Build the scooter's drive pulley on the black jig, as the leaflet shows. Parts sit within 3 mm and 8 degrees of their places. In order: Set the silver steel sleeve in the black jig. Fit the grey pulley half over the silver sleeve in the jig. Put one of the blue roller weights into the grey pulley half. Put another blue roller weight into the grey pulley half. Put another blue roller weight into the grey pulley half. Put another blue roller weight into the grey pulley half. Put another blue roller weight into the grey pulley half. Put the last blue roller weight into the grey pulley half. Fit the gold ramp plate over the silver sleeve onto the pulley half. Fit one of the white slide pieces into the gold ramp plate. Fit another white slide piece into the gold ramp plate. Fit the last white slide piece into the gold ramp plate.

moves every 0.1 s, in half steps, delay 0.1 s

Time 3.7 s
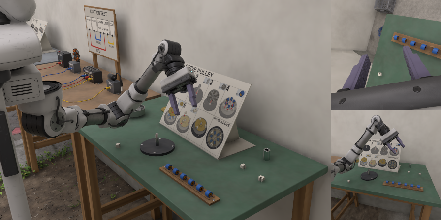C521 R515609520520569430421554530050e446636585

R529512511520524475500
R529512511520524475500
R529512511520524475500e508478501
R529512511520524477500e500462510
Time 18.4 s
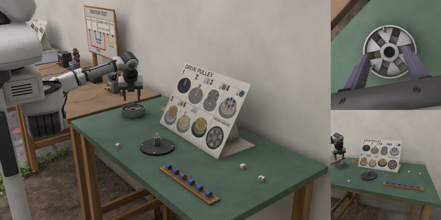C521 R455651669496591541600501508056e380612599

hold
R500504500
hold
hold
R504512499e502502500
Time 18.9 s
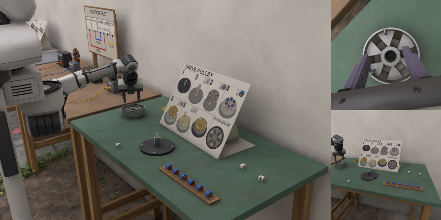C521 R455653670496591542600501508056e380614599

R509526497e504506501
R509542497498500498500e498516498
R504548499
R500540500
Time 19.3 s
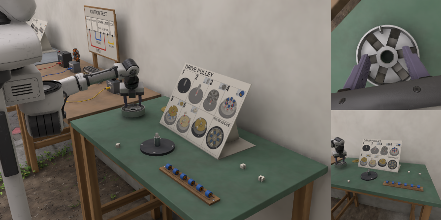C521 R456659669496591541600500508056e380615599

R500526500
R500512500
R500506500500502500500
hold
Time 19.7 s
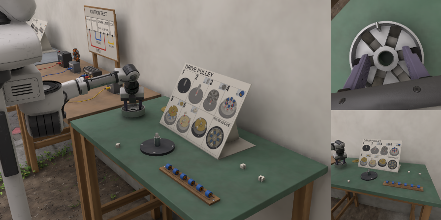C521 R456664669497591541600500508056e380618598

R498500500500500500472
hold
hold
hold
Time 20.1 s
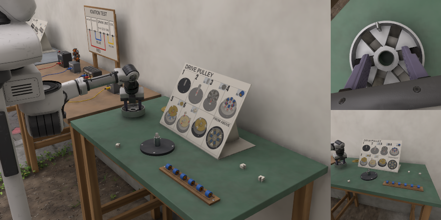C521 R456664669497591541600500508046e380619598

hold
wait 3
R500484500
R502466498
R504434489
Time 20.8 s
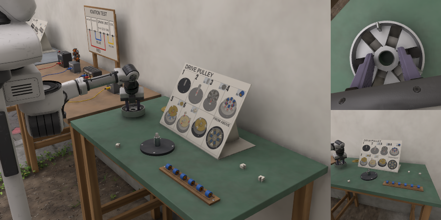C521 R456664669497591541600500508041e380618598

R509410473
R517408448
R527426423e500460502
R534456404
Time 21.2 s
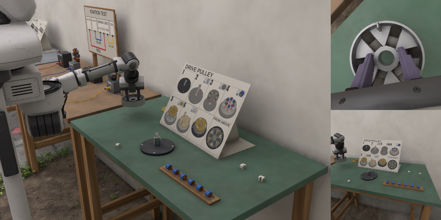C521 R458648663497591541600500508041e380611599

R536476393e504486503
R539492389
R539496389
R539502387
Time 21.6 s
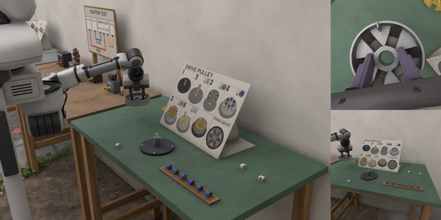C521 R466641642497591541600500508041e380608599

R539502387498498502500
R539502387
R539500387e531390499
R539500387500500500500e533328487
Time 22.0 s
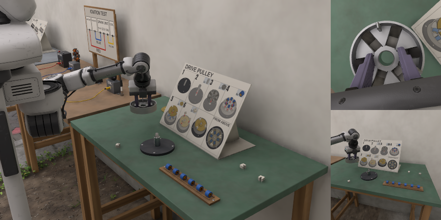C521 R473641619496591541600500508041e387610601

R535498388e549382488
R540506385e567470497
R540504393e574472496
R534508404e569458489
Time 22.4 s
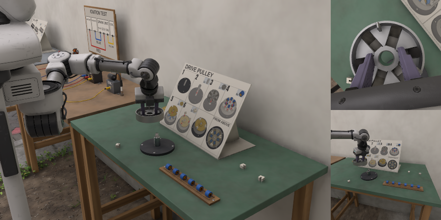C521 R482642595496591541600500508041e397587599

R526508421e561470490
R517512448e541492495
R511514473
R504508490
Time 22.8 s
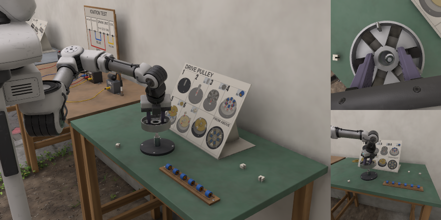C521 R487644579496591541600500508041e409582598

hold
R500498500
hold
hold
hold
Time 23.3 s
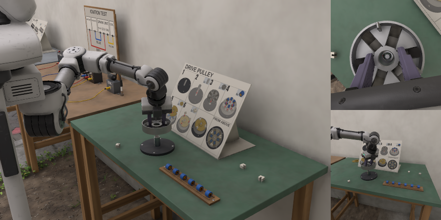C521 R488645577496591540600500508041e411582598

R498510500
R498522498
R498528498
R500526498
R500520500
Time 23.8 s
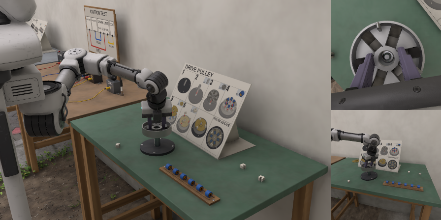C521 R488649577496591540600500508041e411584598

R500518500
R500522500
R500530500500498498500
R500532498e504508503
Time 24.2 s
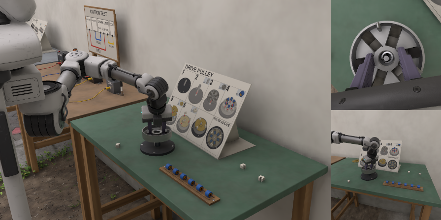C521 R488654577496591540600500508041e412587599

R500530498
R500522500
R500514500
R500506500
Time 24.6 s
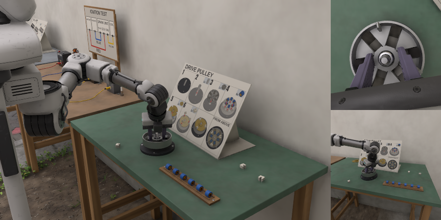C521 R488661577497591540600500509041e413589599

hold
hold
R500500500500500500510
R500500500500500500507
hold
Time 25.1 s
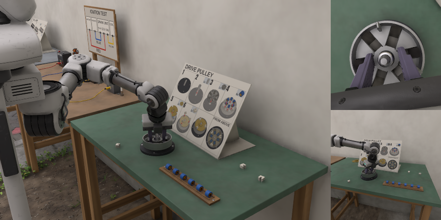C521 R488662577497591540600500509041e413590600

hold
hold
hold
R500488500
R500472500500502500500
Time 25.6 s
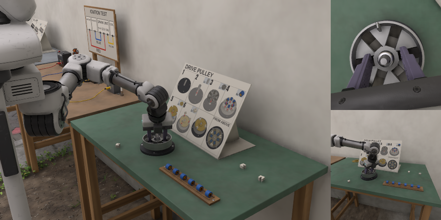C521 R488662577497591540600500509048e413590599

R500450500
R501436494500506500500
R505440481500516500500
R510456463498528500481
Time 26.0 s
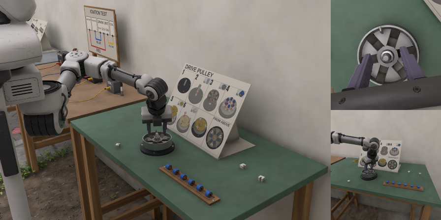C521 R488652577498591540600500507048e411586599

R515472450498534502500e511482494
R516482444498536502500e519486493
R516490442498538500500e519494495
R516494442498538500500
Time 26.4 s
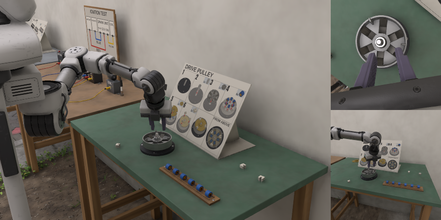C521 R490645567506592539599500484028e413582597

R516498442498538500500
R518500440498536502500
R516502440498536502500
R516502440498538502500
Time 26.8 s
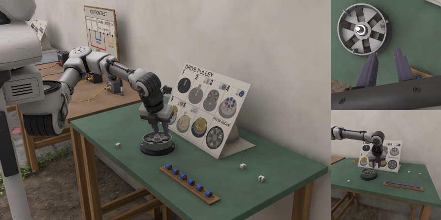C521 R494644555516592535591500458029e418583597

R516506442498538500500e530502493
R516508444498536500500
R516514444498536500500
R515522446500536502500
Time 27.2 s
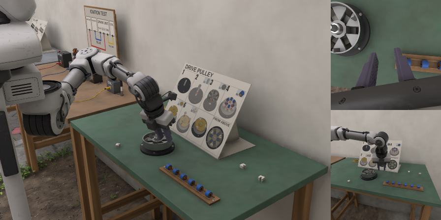C521 R497645542525593529576500435029e425584596

R514532452500530502500
R511540461498522500500
R506536477498512500500
R502526490
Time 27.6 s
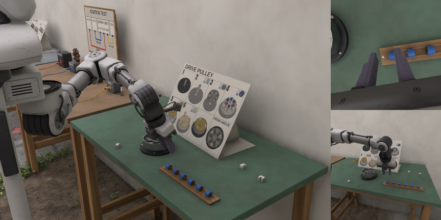C521 R500652532529593522560500420029e432588595

R500512498
hold
hold
R500510500500502500500
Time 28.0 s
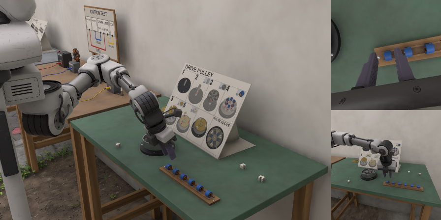C521 R500655531530593522559500419029e434590594

R500520498500504500500
R498532498e504510501
R498536500500502500500e504512501
R500532500e504510501
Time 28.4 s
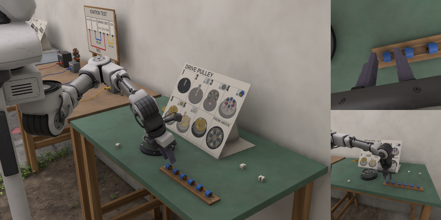C521 R500660531530593521557500418029e434591595

R500520500e504510499
R500508500
hold
hold
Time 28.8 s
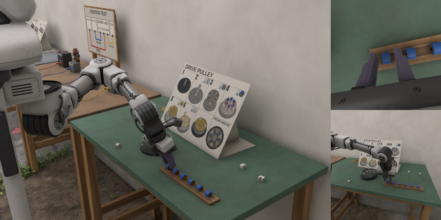C521 R500664531530593521557500418029e435593595

R500500502500500500483
hold
R500500500
hold
hold
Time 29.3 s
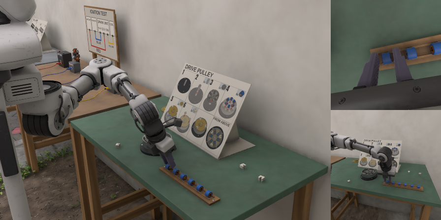C521 R500664531530593521557500418017e434593595

hold
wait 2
R500488500
R500472502
R498446512500494500500
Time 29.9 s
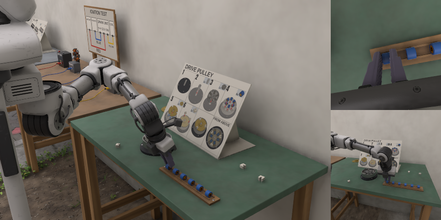C521 R500663531530593521557500418014e434593595

R496428524500488500500
R492428549500480500500
R487440577500472500500
R486462597500468498500e423480513
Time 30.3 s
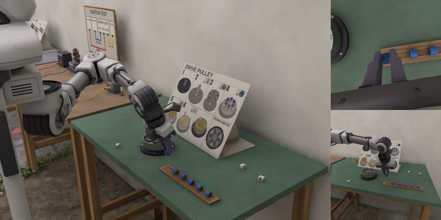C521 R499650536529593523563500423014e428587596

R485480603500468498500
R484494605500470500500
R484500605500470500500
R484504605502470498500e440504506
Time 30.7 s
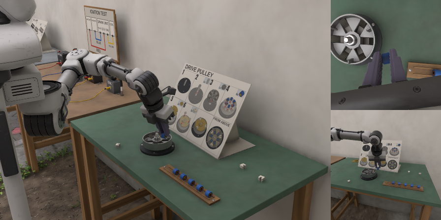C521 R496644557523593529579499439014e412586599

R483506601502472498500e445502503
R486508585500478500500e459506501
R489512567500486500500e465510502
R495514544
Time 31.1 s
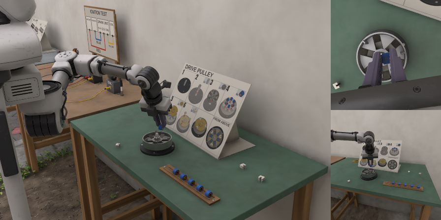C521 R492645578518593533590499456014e401587599

R496514524
R499508508
hold
hold
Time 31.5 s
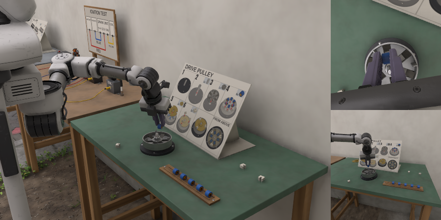C521 R492648584517593534591499458014e398589600

hold
hold
R502512502
R502528502
R502540502
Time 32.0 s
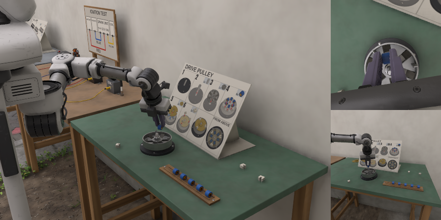C521 R492650584517593534591499458014e398589600

R500544500
R500536500
R500524500
R500518500
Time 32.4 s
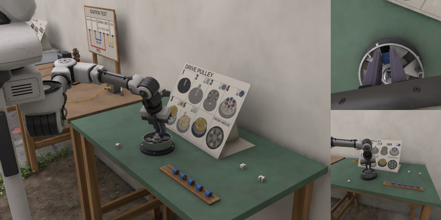C521 R492658585517593534591499458014e399594601

R500514500
R500508500
hold
hold
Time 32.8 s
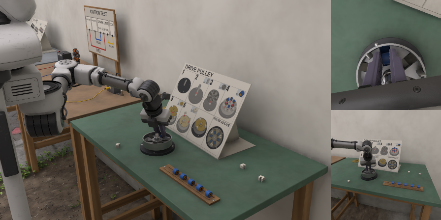C521 R492660585517593534591499458014e399595601

R500500500500500500504
hold
hold
hold
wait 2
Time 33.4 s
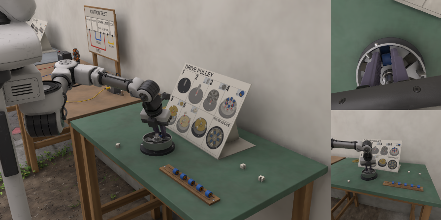C521 R492660585517593534591499458018e399595601

R500486500
R500470498
R501448494e499472496
R502438486500504500500e499462494
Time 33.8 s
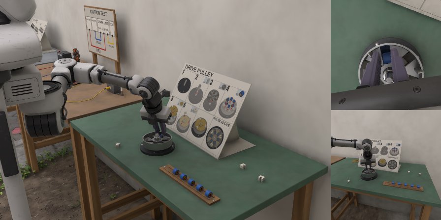C521 R492656584517593534591499458018e399594601

R510442455500512500500e517464493
R515458421500518500511e533474495
R519476400500524502500e554482495
R522490392500526502500e566488495
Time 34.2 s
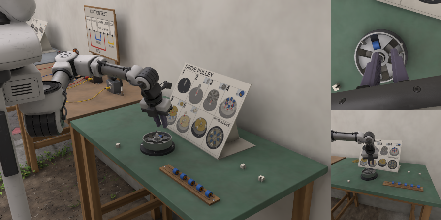C521 R494645573520592532586499450018e402587599

R523496386500526500500e577490491
R523500386500528500500e581492487
R521504386500528502500e586492482
R521508388500526502500e591494477
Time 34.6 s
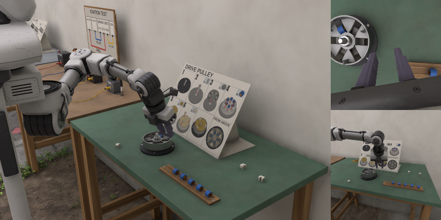C521 R499644549525593528575500433029e417585598

R523516390500526500500e594500471
R522526396500526500500e591506469
R516540418498520500500
R512546443498512500500
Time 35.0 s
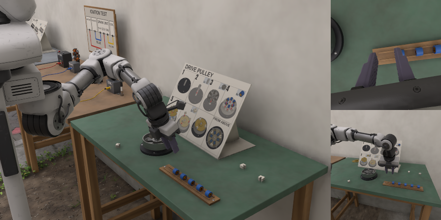C521 R503649526530593523561500421029e437584592

R507540469
R502528488
R500514498500500500500
hold
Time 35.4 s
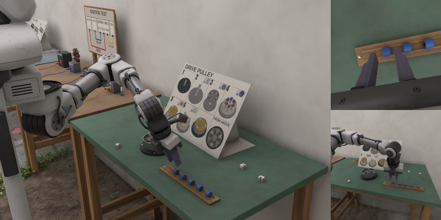C521 R504656520530593522558500419029e446588588

hold
hold
R500510502
R500520502500502500500
R500532502
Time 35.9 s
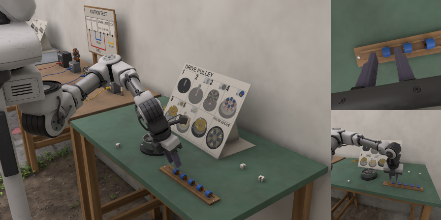C521 R504658521530593522558500419029e446589589

R500536500500502500500
R500532500
R500520500
hold
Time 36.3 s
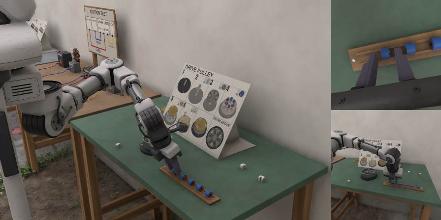C521 R504664521530593521557500418029e447593589

R500502500
R500500500500500500483
hold
hold
hold
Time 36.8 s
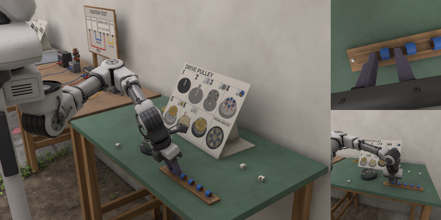C521 R504665521531593521557500418024e447593589

hold
hold
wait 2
R500488500
R498472502e492478501
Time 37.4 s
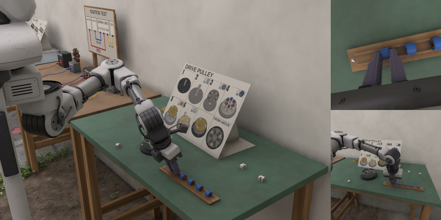C521 R504665521530593521557500418014e447593589

R494446509497494504500e481468503
R490428521495486507500e468466511
R482428544490478512500e446474521
R473440564485474516500e426486530
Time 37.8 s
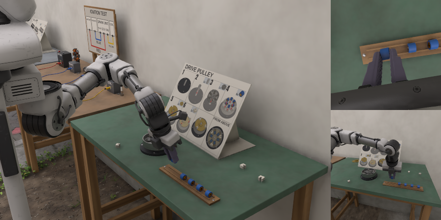C521 R502653524526594521562500422014e443588590

R466460581483472515500e411498534
R462478591484470513500
R460492595484470513500
R460500595484470513500
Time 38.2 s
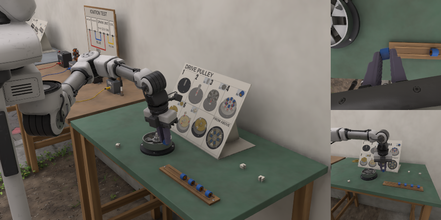C521 R495645542512598513577499437014e425587596

R462504593484470513500e414524518
R463506589484472511500e421520511
R469510576486480508500e434520507
R474512560491488505500e449518503
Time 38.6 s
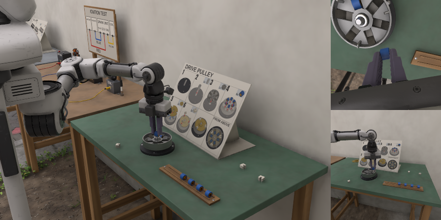C521 R487646561502600502589499454014e407593600

R483514540498494502500
R490514523
hold
R500504502
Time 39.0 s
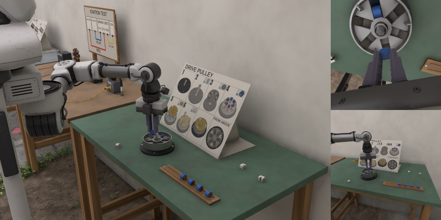C521 R484649568501600500591499458014e399596601

hold
hold
R500512500
R500526502498498498500
R500540502
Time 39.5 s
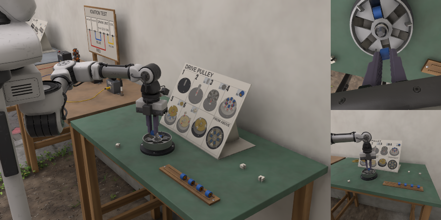C521 R484650568501600500590499457014e399597601

R500544502
R500538500500500498500e496516501
R500526498
R500518500
